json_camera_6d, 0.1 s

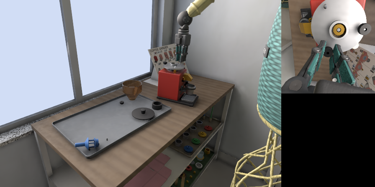R 252 -222 1179, -1 91 42, -67 -32 67, 21. Base. Camera 1327, 1 -91 -42
{"arm": {"position": [0.252, -0.222, 1.179], "rotation": [-0.744, 0.274, -0.609, -0.668, -0.321, 0.671], "gripper": 0.021}, "base": [0.000, 0.000, 0.000]}

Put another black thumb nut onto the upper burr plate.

{"arm": {"position": [0.252, -0.218, 1.182], "rotation": [-0.744, 0.274, -0.610, -0.668, -0.322, 0.671], "gripper": 0.012}, "base": [0.000, 0.000, 0.000]}
